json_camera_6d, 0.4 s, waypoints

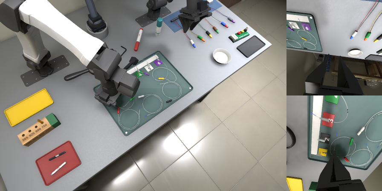R -99 -18 724, -9 42 90, 88 46 -13, 0. L 187 -279 760, 19 77 61, 87 -42 26, 30. Camera 700, 6 -41 -91
{"right": {"position": [-0.099, -0.018, 0.724], "rotation": [0.468, -0.780, 0.415, 0.879, 0.460, -0.128], "gripper": 0.000}, "left": {"position": [0.187, -0.279, 0.760], "rotation": [-0.459, -0.484, 0.745, 0.868, -0.421, 0.262], "gripper": 0.030}}

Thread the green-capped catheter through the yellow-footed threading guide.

{"right": {"position": [-0.100, -0.010, 0.716], "rotation": [0.041, -0.904, 0.426, 0.995, 0.074, 0.061], "gripper": 0.000}, "left": {"position": [0.187, -0.279, 0.760], "rotation": [-0.459, -0.484, 0.745, 0.868, -0.421, 0.262], "gripper": 0.030}}
